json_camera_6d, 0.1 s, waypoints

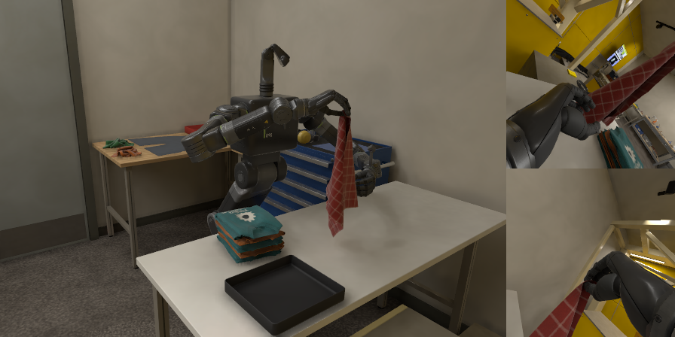R 308 -188 1267, 85 47 23, 51 -83 -21, 0, tips 15 42 123, 21 55 125, 4 50 126, -12 47 122, -28 49 109. L 377 55 1454, -91 19 -37, -41 -27 87, 28, tips 15 -25 125, 21 -68 126, 4 -68 125, -13 -69 122, -27 -71 109. Base. Camera 1482, 2 -96 -29
{"right": {"position": [0.308, -0.188, 1.267], "rotation": [-0.093, -0.295, 0.951, 0.513, -0.833, -0.208], "gripper": 0.000, "thumb": [0.015, 0.042, 0.123], "index": [0.021, 0.055, 0.125], "middle": [0.004, 0.050, 0.126], "ring": [-0.012, 0.047, 0.122], "little": [-0.028, 0.049, 0.109]}, "left": {"position": [0.377, 0.055, 1.454], "rotation": [-0.065, -0.943, -0.326, -0.412, -0.272, 0.870], "gripper": 0.028, "thumb": [0.015, -0.025, 0.125], "index": [0.021, -0.068, 0.126], "middle": [0.004, -0.068, 0.125], "ring": [-0.013, -0.069, 0.122], "little": [-0.027, -0.071, 0.109]}, "base": [0.000, 0.000, 0.000]}

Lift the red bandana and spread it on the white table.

{"right": {"position": [0.308, -0.189, 1.268], "rotation": [-0.093, -0.295, 0.951, 0.513, -0.833, -0.208], "gripper": 0.000, "thumb": [0.017, 0.056, 0.118], "index": [0.020, 0.046, 0.122], "middle": [0.004, 0.045, 0.123], "ring": [-0.012, 0.047, 0.122], "little": [-0.028, 0.049, 0.109]}, "left": {"position": [0.377, 0.054, 1.454], "rotation": [-0.066, -0.944, -0.323, -0.399, -0.272, 0.876], "gripper": 0.028, "thumb": [0.015, -0.025, 0.125], "index": [0.021, -0.068, 0.126], "middle": [0.004, -0.068, 0.125], "ring": [-0.013, -0.069, 0.122], "little": [-0.027, -0.071, 0.109]}, "base": [0.000, 0.000, 0.001]}
